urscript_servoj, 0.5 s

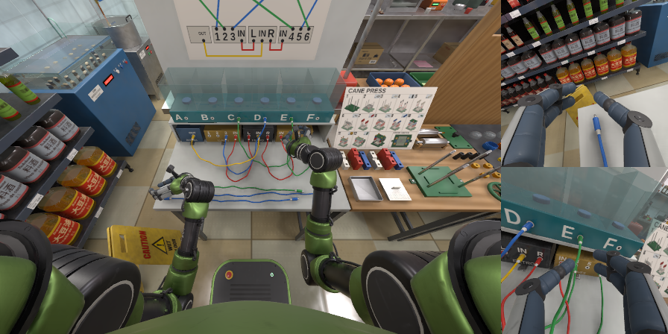R joints 1 5 132 30 -80 58, 626 -192 1013, 95 -14 -27, -2 -92 40, 27, tips 0 -23 145, 12 21 147, -12 21 147. L joints -12 -12 133 -48 -84 133, 412 363 917, 0 94 -34, 91 -14 -38, 26, tips 0 22 146, 12 -21 147, -12 -21 147. Torso joints 508. Base. Head 0 55. Camera 105 0 1503, 57 0 -82, 0 -100 0
servoj([0.0142, 0.0803, 2.3068, 0.5237, -1.4049, 1.0201]) # right
rq_move(201) # right
set_thumb([0.000, -0.023, 0.145]) # right
set_index([0.012, 0.021, 0.147]) # right
set_middle([-0.012, 0.021, 0.147]) # right
servoj([-0.2136, -0.2057, 2.3221, -0.8422, -1.4576, 2.3212]) # left
rq_move(202) # left
set_thumb([0.000, 0.022, 0.146]) # left
set_index([0.012, -0.021, 0.147]) # left
set_middle([-0.012, -0.021, 0.147]) # left
set_torso([0.508])
set_base([0.000, 0.000, 0.0000])
set_head([-0.0017, 0.9583])

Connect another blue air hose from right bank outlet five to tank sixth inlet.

servoj([-0.2778, -0.0597, 2.4348, -0.0657, -1.3043, 1.5180]) # right
rq_move(200) # right
set_thumb([0.000, -0.024, 0.145]) # right
set_middle([-0.012, 0.022, 0.147]) # right
servoj([-0.2130, -0.2246, 2.2856, -0.8463, -1.4206, 2.3627]) # left
rq_move(203) # left
set_index([0.012, -0.021, 0.146]) # left
set_middle([-0.012, -0.022, 0.146]) # left
